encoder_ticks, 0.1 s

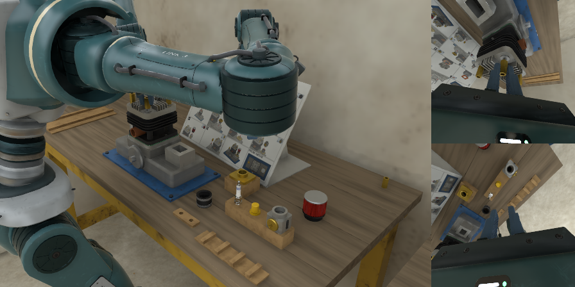R joints 93 84 -89 131 93 -93 84, 322 -331 263, 1 0 -100, -60 -80 0, 22. L joints 105 1 -107 123 -95 95 164, 310 30 232, 35 33 -88, -70 71 -1, 13. Torso joints 436. Base. Camera -237 -821 619, 61 65 -46, 73 -69 0
3112,3006,1033,3539,3101,993,3000,22,3244,2062,828,3442,972,3131,3918,13,436,0,0,2048

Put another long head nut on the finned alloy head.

3112,3005,1033,3538,3101,993,3000,22,3240,2061,823,3442,966,3129,3920,0,436,0,0,2048
